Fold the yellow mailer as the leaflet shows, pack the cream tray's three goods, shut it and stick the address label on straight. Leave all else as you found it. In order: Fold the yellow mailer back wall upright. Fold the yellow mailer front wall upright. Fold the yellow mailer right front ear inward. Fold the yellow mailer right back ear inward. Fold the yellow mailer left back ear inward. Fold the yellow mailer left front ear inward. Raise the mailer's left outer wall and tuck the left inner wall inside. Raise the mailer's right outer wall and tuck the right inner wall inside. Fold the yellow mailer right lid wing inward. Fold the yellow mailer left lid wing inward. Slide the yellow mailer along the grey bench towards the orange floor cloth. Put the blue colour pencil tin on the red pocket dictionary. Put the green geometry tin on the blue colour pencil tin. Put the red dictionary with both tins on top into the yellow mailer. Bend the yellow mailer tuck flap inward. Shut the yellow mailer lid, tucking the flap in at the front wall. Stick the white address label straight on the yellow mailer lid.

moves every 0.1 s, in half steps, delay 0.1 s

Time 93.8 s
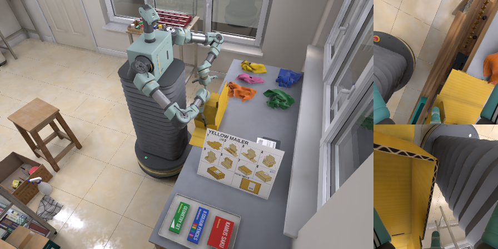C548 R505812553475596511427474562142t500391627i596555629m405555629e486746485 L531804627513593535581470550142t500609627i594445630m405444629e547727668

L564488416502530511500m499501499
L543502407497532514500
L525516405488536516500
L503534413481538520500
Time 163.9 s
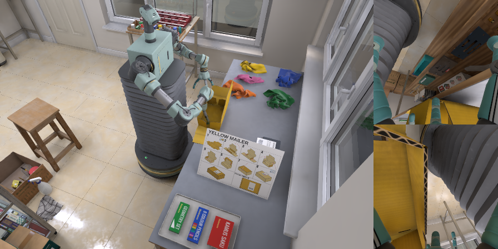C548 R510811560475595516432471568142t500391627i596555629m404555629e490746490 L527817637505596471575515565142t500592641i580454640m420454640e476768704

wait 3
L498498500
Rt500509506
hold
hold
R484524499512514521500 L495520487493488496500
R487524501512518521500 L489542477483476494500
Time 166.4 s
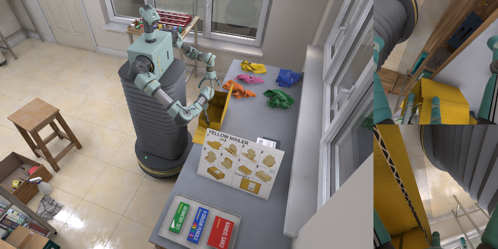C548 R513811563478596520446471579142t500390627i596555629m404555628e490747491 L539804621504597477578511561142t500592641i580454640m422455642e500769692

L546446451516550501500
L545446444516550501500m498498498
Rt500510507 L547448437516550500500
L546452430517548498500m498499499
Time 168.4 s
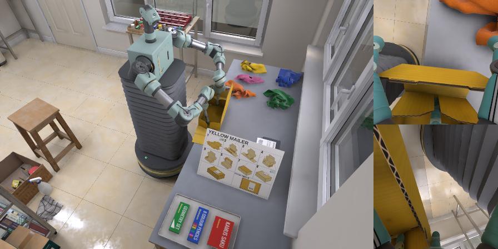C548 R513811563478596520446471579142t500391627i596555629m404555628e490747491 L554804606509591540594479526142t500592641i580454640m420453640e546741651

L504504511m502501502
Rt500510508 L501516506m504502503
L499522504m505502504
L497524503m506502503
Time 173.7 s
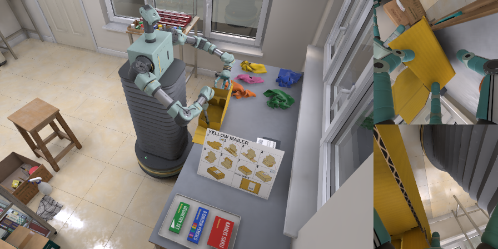C548 R513811563478596520446471579142t500391627i596555629m403556627e490747491 L558799612473559424519581556078t500547647i541476646m460477646e519749697

L497500495
Rm500499500 L492508482498500500500
L487518466496500501500
Rm500498500 L480526453494500501500
Rt500513509 L479528444493500503500
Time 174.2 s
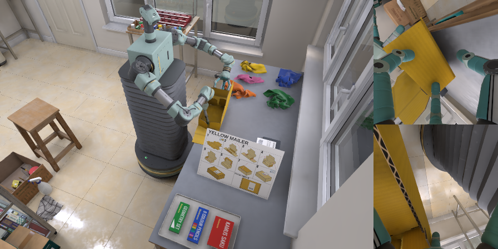C548 R513811563478596520446471579142t500391627i596555629m404556628e490747491 L557800609473558423519581555078t500547647i541476646m460477646e518750696

Rm499499499 L476522440
L475510435m499499501
L477486438511500496500
Rm496501497 L478466442526500491500
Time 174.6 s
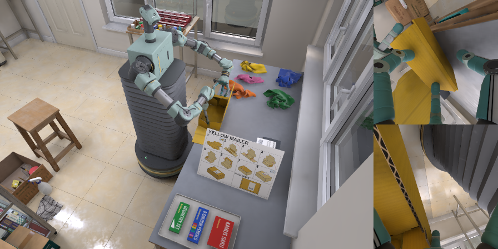C548 R513811563478596520446471579142t500391627i596555629m407554630e490747491 L554803600473556422518583553079t500547647i541476646m459475646e518755692

L478462444540500486500
Rm496501496 L479462444547500484500m499502500
L479468444547500482500m500502500
Rm497500498 L480476442549500482500
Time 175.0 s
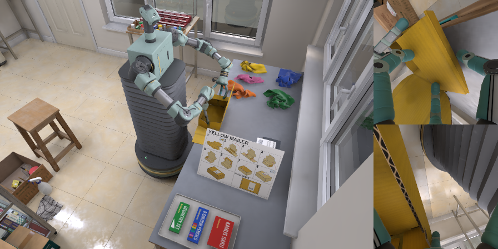C548 R513811563478596520446471579142t500391627i596555629m405555629e490747491 L551799592476572434523570568080t500547647i542476646m458476647e524752689

L479486438549500482500
Rm495501496 L477494436549498482500
Rm498499498 L478500434547498484500
L478504440540498484500
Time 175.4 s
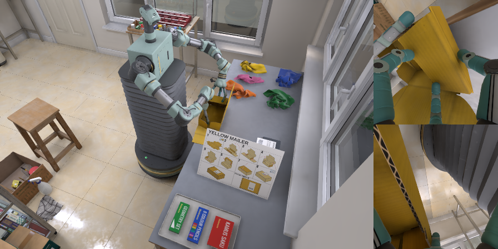C548 R513811563478596519446471579142t500391627i596555629m403556627e490747491 L548797583484588455529548583081t500548647i542476646m458476647e534748678

Rm499499499 L485504456529500488500
Rt500514509
L496500489507500497500t500497499
Rm496500497 Lt500494499i495503500m505502499
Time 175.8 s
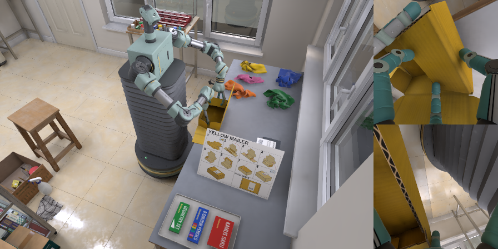C548 R513811563478596520446471579142t500391627i596555629m406555629e490747491 L546798578490595470531532590082t500551647i542476646m458477647e541745665

R482522496516506520500m495500496 Lt500488499i488507499m513507498
Rt500513509m495500496 Lt500482498i480512496m520511495
Lt500484498i485509497m515509497
R484522499m496501497 Lt500489499i496503499m504502499
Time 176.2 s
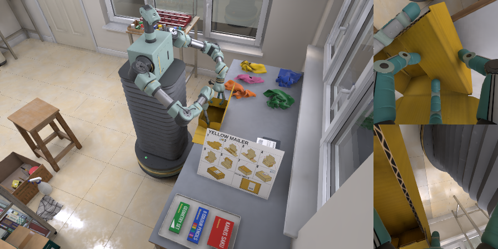C548 R513811562478596519446471579142t500391627i596555629m404555629e490747491 L547798578490595471531531590060t500548647i528483645m472484644e541745664

Lt500494499i506497501m494497502
Lt500495499i508496502m492495502
Rm500499500 Lt500497500i509495502m491495502
Rm501498501 Lt500497500i507496501m493496501
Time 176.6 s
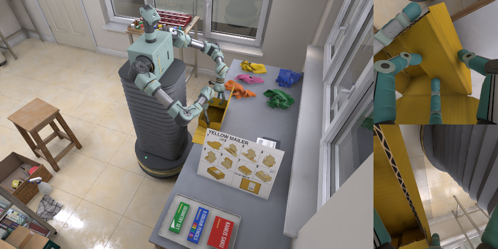C548 R513811562478596519446471579142t500391627i596555629m401557626e490747491 L547798578490595470531531590064t500549646i531482645m469482645e541745664

Rm502498501 Lt500497500m495497501
Lt500497500i504498501m496498501
Rm499500499 Lt500498500i503498501m497498501
Rm497501497 L495500493502500500500t500496500i501500500m499500500
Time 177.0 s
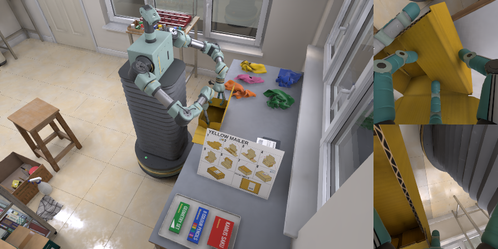C548 R513811562478596519446471579142t500391627i596555629m407553631e490747491 L547798578490595470531531590074t500550647i537479646m463478646e541745664

Rm496502496 L496512491513502497500t500490499i493504498m507504498
L496522489522502493500t500484498i485509496m515509496
Rm496501496 L498528491526502491500t500481497i484510495m517510495
Rm495501496 L499528496526500491500t500479497i484509496m515509496
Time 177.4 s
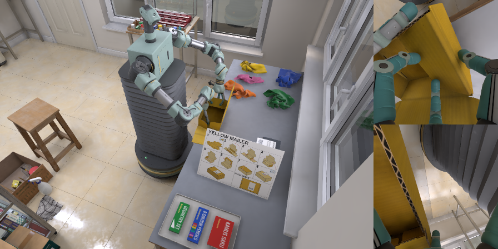C548 R513811562478596519446471579142t500391627i596555629m407554630e490747491 L547800578492597478532524592060t500547646i529483644m471483644e543744661

L498528498522500495500i491506498
Rm494502495 L498526500517500496500i495503499
L498524502513500497500m502502500
L497520503511500498500
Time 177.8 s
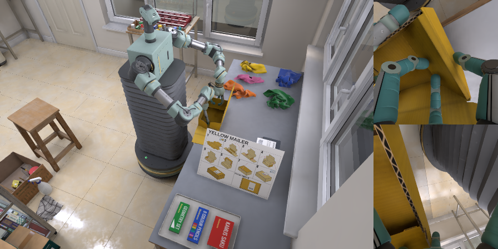C548 R513811562478596519446471579142t500391627i596555629m403556627e490747491 L548803579497599490533510594038t500539645i518489642m482489641e545743654

L499516506506500499500
Rm499499499 L498514508506500499500t500482496i493504498m507505498
L500514510506500499500i493505498
Rm500499500 L500514510509500498500t500484497m507505498
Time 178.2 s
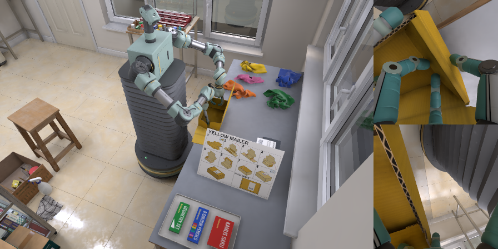C548 R513811562478596519446471579142t500391627i596555629m403556627e490747491 L548805581499600496533505594029t500532644i515491641m485490641e545742653

L498512508509500498500i496503499
Rt500514510m498500498 L498510508509500498500t500487497i495504499m505504498
L498510508513500499500t500488497i494504499m506504498
L500510510515500497500t500488497m506504498
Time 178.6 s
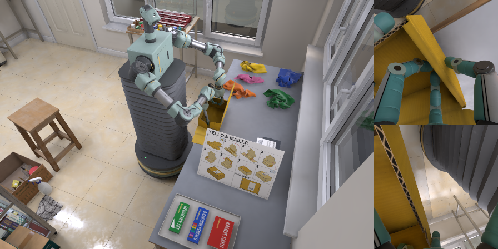C548 R513811562478596519446471579142t500391627i596555629m405555629e490747491 L549806583501600501533499594016t500524643i510493640m490493640e546742652

Rm496500497 L499508506515500497500t500489497i495504498m505504498
L499506506513500497500t500490497i495505497m505505498
L497506503t500490497i495505497m505505498
Li494506497
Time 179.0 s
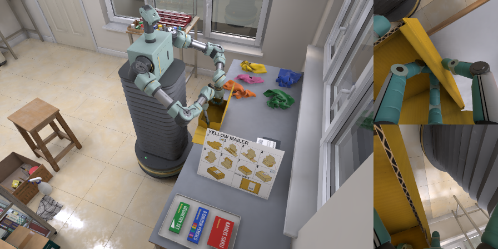C548 R513811562478595520446471579142t500391627i596555629m404555628e490747491 L549807584503600508533491594010t500519643i508493641m493493640e547740649

Lt500491497m505506497
Lt500490497i494506497m506506497
hold
Li493507496m506507496
hold
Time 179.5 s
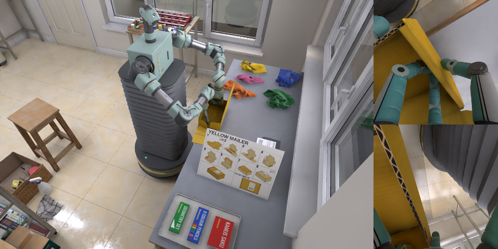C548 R513811562478595519446471579142t500391627i596555629m404555628e490747491 L549807584504599509533490594008t500517644i507493641m494493641e547740648

hold
R484496499t500512509i495497504m504497503
R484464497t500514511i488493508m512494508 Lt500490496
R486426497t500513511m512494509
R492392500t500511509i490495507m511494509
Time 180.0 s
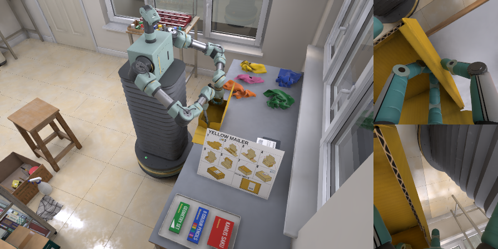C548 R512809562474594522448467579142t500398633i588551634m411551633e490746491 L550807584504599510533490594008t500517644i507494641m494494641e547740648

R496374499507506508500t500505504i497498503m503498503 L496506501
R496376501501508504500t500505504i496498504m505497504 Lm506506496
R491406502495514503500t500505503i494496504m509495505
R487440503489522502500t500516506i478488509m524486510
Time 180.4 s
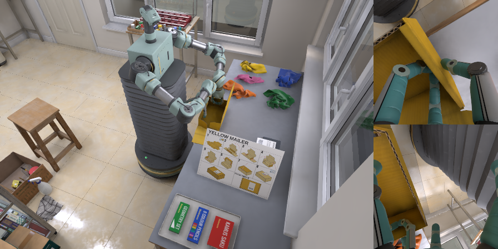C548 R512791562472592526452463580142t500406640i582547639m418547639e493735486 L549807584504599510533490594008t500518644i506494641m494494641e547740648

R485468503487524501500t500501500i498499501m501500500
R485482503485524501500
R487486505485524501500
R486488507485526501500
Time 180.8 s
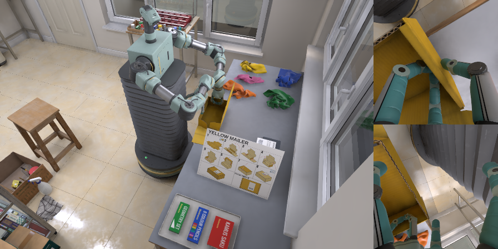C548 R510786563474594523462468587142t500410641i577544642m424544642e495727485 L549807584504599510533490594008t500518644i506494642m494494641e547740648

R485488511482532500500i502501499m498501499
R481490512479538502500e520472519
R482492517475542501500
R482494518475544501500
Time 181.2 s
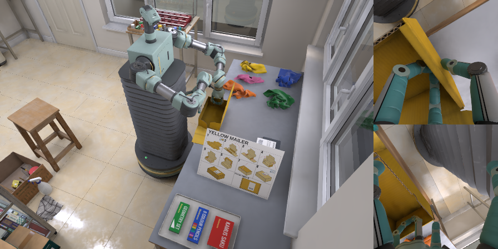C548 R508784564477596518478477595142t500408641i579546641m421546641e498723487 L549807584504599510533490594008t500517644i506494642m494494641e547740648

R485496521473544500500
R487498524473544500500
R491500525475542501500
R494502527477542501500
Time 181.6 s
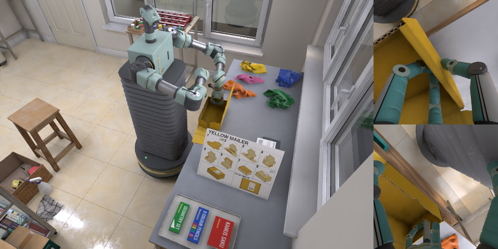C548 R506784567480598509502491600142t500408641i579546641m421546641e503717493 L549807584504599510533490594008t500517644i506494642m494494641e547740648

R497504530478542499500
R502506535478542499500
R517514555480536500500e536490586
R532522577484528500500
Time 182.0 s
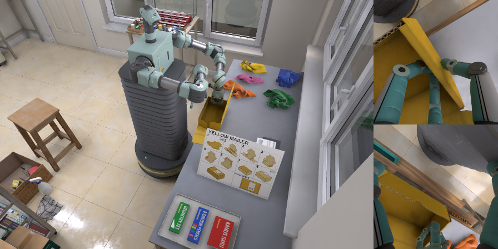C548 R506785572482598501524503597142t500408641i579546641m421546641e508711502 L549807584504599510533490594008t500517644i506494642m494494641e547740648

R539526582
R539524574
R531526546
R522528519
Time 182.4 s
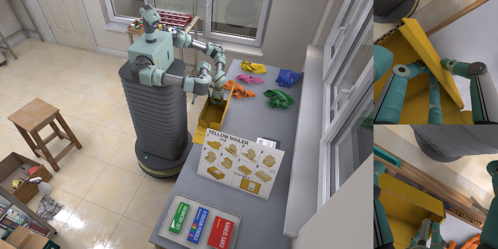C548 R511789584481598497533509594142t500408641i579546641m421546641e513712517 L550807584504599509533490594007t500517644i506494642m494494641e547740648

R508530500
R497530493
R490528492
R488530489
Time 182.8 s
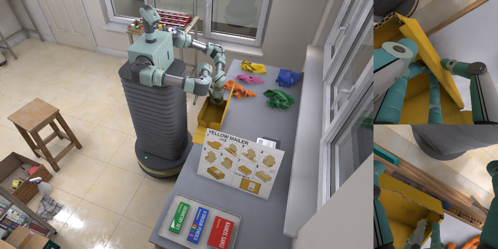C548 R513793585482598498533508594142t500408641i579546641m420547640e513716520 L550807584504599510533490594007t500517644i506494641m494494641e547740648

R490528490
Rm502497502
R497520493498500510500m503496504
R499518496m504495504
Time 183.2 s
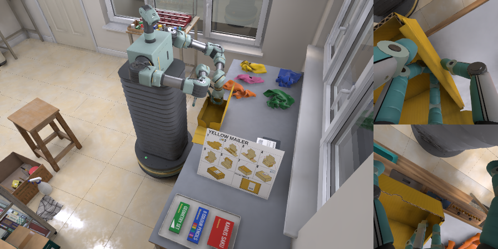C548 R512794584487599499533505594142t500408641i579546641m417549638e513717518 L549807584504599510533489594007t500517644i506494642m494494641e547740648

Rm505494505
Rm506493505
L500498500500500500500
Rm507493505
Rm507492506
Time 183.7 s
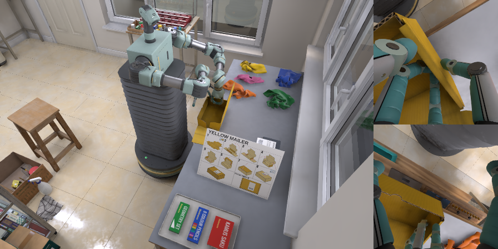C548 R512795584488599500533504594142t500408640i579546641m418548639e513717517 L550807584504599510533489594007t500517644i506494642m494494641e547740648

Rm508492506 L500500500t500489496i492507495m507507496
Rm508492506 L500498500500500500500
Rm509491506 Lm508507495
Lt500489495
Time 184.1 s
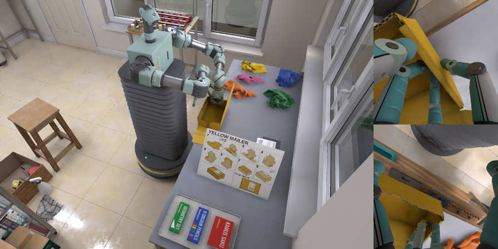C548 R512794585488599500533504594142t500408640i579546641m418548640e513717517 L550807584505599510533489594007t500517645i506494642m494494642e547740648

hold
Rm510491506 Lm507507494
Rm510490506 Lt500491496i495506496m504506496
Lt500498499i504501500m496501500
Rm510490506 Lt500505502i513496504m487496504
Lt500507502i515494504m484494505
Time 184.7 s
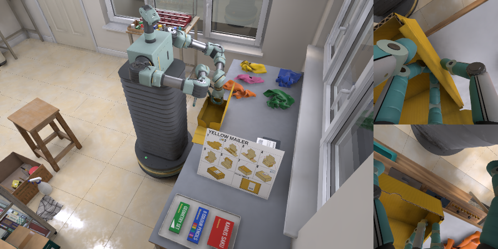C548 R513794585488599500533504594142t500408641i579546641m419547640e513717517 L550807584505599510533489594009t500517645i507493642m493493642e547740648

Rm511490507 Lt500507502i515494505m484494505
Rm511489507 Li508496502m491496502
Rm512489507 Lt500502500i503499500m498499500
Li499500500m501500500
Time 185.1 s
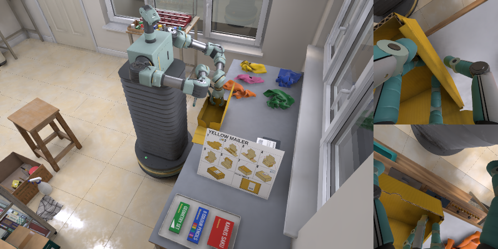C548 R513794585488599500533504594142t500408641i579546641m419547640e513717518 L550807584505599510533489594036t500525647i523487647m477487647e547740648

Lt500499500m502501500
Rm513488508
hold
hold
Rm514488508
Rm514487508
hold
L500500502499500504500
Rm515487508
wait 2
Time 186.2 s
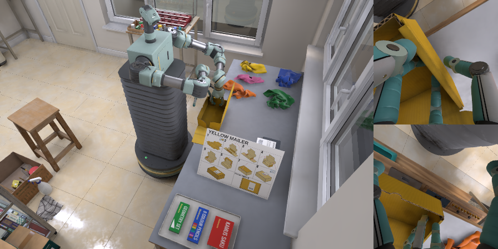C548 R513794585488599500532504595142t500408641i579546641m419547640e513717518 L550807584504599510533490594033t500524647i521487647m479488647e547740648

Rm515486508 L498498500
hold
Rm516486508
L498502500t500494500i495503500m505502500
Rm516486509 L496518499
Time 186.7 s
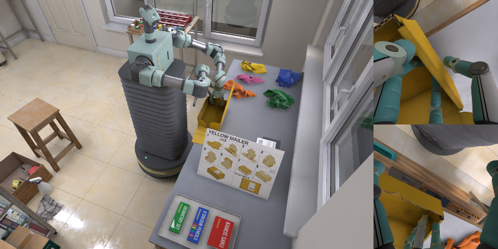C548 R513794585489599500532504595142t500408641i579546641m420546640e513717518 L550807585503600509533490594032t500524647i521488647m479488647e547740648

L494532499t500494500i495503500m505503500
L494538499t500494500i495503500m505503500
L496530499t500494500i495503500m505503500
Lt500499499i495504499m505504499
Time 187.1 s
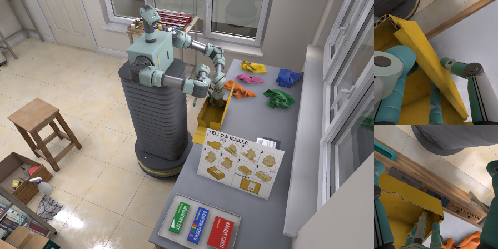C548 R513794585489599500532504595142t500408641i579546641m420546640e513717518 L549811584503600509533490594020t500517648i515490647m485490647e546742648

Li495505499m505504499
Rm517486509 Li495505499m505505499
Li495505499
Li495505499m505505499
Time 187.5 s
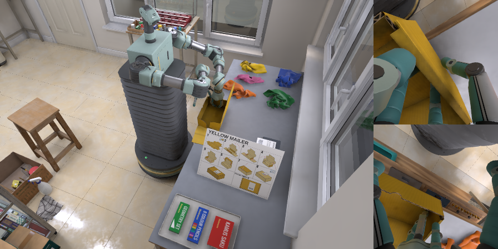C548 R513794585489599500532504595142t500408641i579546641m420546640e513717518 L549813584503600509533490594016t500519647i511492648m489492647e545744648

Li494505499m505505499
Rm518485508 Lt500498499i494505499m506505499
Li493506498
Lt500493497i491508494m508507495
Lt500482492i479514484m520514485
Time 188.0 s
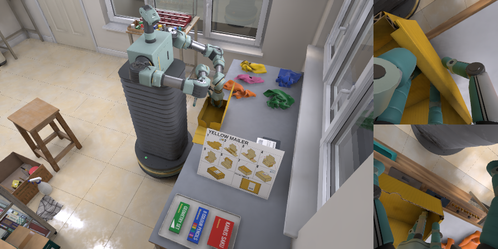C548 R513794585489599500532504595142t500408641i579546641m420546640e513717518 L549813584503600509533490594012t500520647i508493649m492493648e545744648

Lt500474486i470520473m529519474
Lt500472483i470521471m530520471
Lt500475485m530519473
Rm516486508 Li472518473m529518473
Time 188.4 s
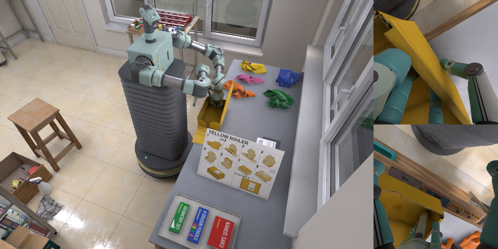C548 R513794585489599500532504595142t500408641i579546641m422545641e513717518 L549813584503600509533490594003t500515645i504496646m494496646e545744648

Lt500480489i476516479m525516479
Rm515486508 Lt500486493i482512486m518512486
Lt500490496i487509491m513509491
Rm515487508 Lt500492497i490507494m510507494
Lt500494498i493506495m508506495
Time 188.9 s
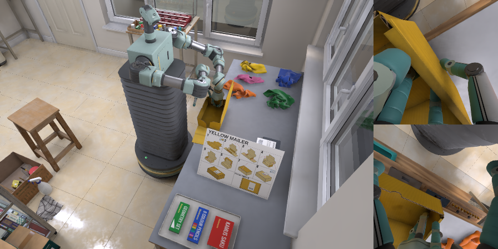C548 R513794585489599500532504595142t500408641i579546641m422545641e513717518 L549813584503600509533490594004t500516646i505496646m494496646e545744648

Rm514487508 Lt500495498i494505496m506504496
Lt500496499i495504497m505504497
Li496504497m504503497
Lt500497499i497504498m504503498
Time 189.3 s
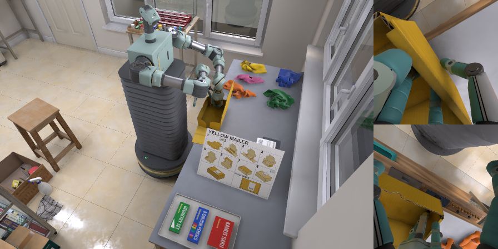C548 R513794585488599500532504595142t500408641i579546641m421546641e513717518 L549813584503600510533490594006t500517647i505495646m493495646e545744648

Li497503498
Lm503503498
Li498503498
Lt500497499
R492520492 Lm503502498
R492524492
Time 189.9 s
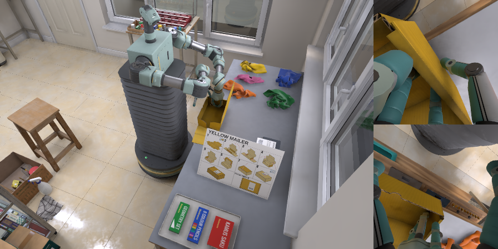C548 R513794585489599500533504594142t500408641i579546641m420546641e513717518 L549813584503600510533490594006t500517647i506495647m493495647e545744648

R490530492m516487508
R490534492
R490536492
hold
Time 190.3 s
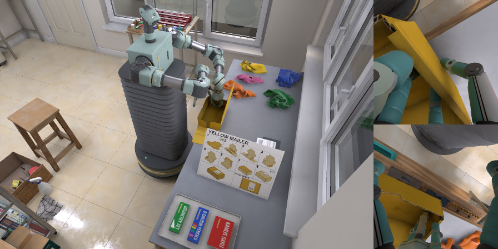C548 R513795585490599500533503595142t500408641i579546641m419546640e513718517 L549813584503600510533490594007t500517647i506495646m493495647e545744648

Rm518486509 Lt500497499
Rm519486509
Rm520486510
hold
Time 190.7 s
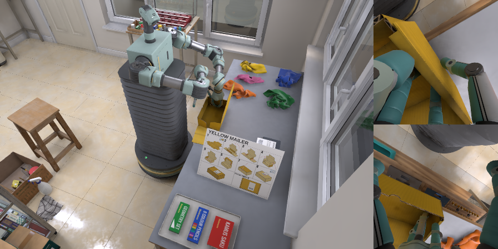C548 R512796585492600501533502595142t500408640i579546641m418546640e512718517 L549813584503599510533490594007t500518647i506495646m493495647e545744648

Rm520486510
Rm521485510
hold
Lt500498499i499502499m502502499
Rm522485510 Lt500501499i504499500m497499500
Lt500505499i511495500m490495500
Rm523485510 Lt500506500i514493500m487493500
Rm523484510 Lt500505500i513494500m488494500
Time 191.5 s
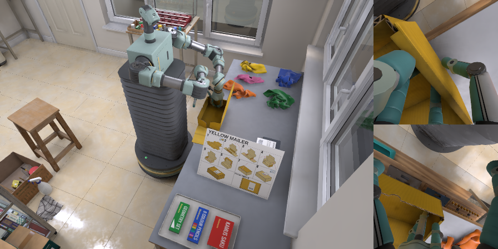C548 R513796585492600501533501594142t500408640i579546641m419547640e512718517 L549813584503600509533490594016t500521646i511493646m488493646e545744648

Li507496500m493496500
hold
Rm523484510
hold
Rm524484511
hold
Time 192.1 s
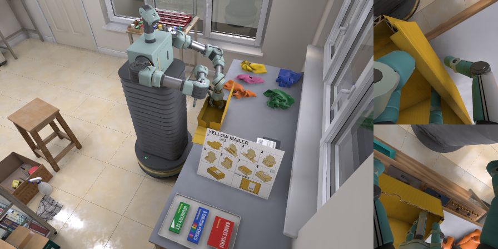C548 R513796585492600501533501594142t500408640i579546641m420547640e512718517 L549813584503600510533490594033t500525647i521488646m479488646e545744648

hold
Rm524483511
hold
Rm525483511
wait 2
L502470500t500507500i507496500m494496500
Rm525482511 L502440502t500515500i514492500m487492500
L503408503t500522500i520489500m480489500
Rm526482510 L503398507t500526500i523487500m477487500
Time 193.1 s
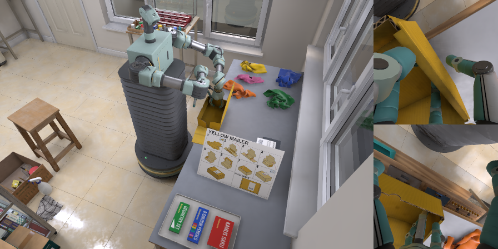C548 R513796585492600501533501594142t500408640i579546641m420546640e512718517 L549810584503600509533490594045t500531647i526485646m474485646e546742648

L508408518502506502500t500527500i524486500m476486500
L513430534501514504500t500528500i525486500m475486500
Rm525482510 L524454559503524507500t500527500i525486500m475486500
Rm522482509 L532468579502536509500t500525495i524486494m476486494e492486572
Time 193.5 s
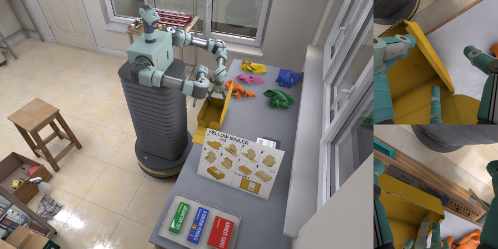C548 R513795585492600501533501594142t500408641i579546641m424546642e512718517 L550796586503600510536490593110t500564647i554469647m446469647e550731651

Rm516483508 L543476593504544509500t500524490i526486487m474486487
Rm516483508 L547478604506550511500t500525484i537488477m464483476
Rm513478509 L551480605506556511500t500521484i547495471m460482469
Rm502489502 L547484592506554511500t500512489i527495480m469487472
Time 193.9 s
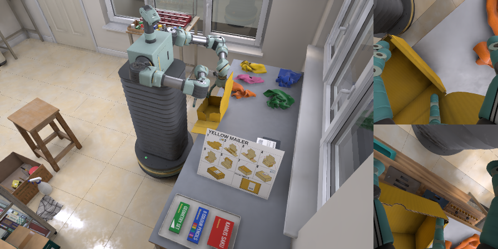C548 R512798584489599498531505595142t500408641i579546641m436540648e513720518 L555792599500599512552490585142t500596638i576447641m423452641e549729662

Rm502496501 L550490579507552508500t500505494i504501497m478493477
Rm502497501 L553496567507550506500i494504506m486497483
Rm501498501 L554504555507548504500m489499487
Rm500501500 L555514547510548502500i499500500m495501494
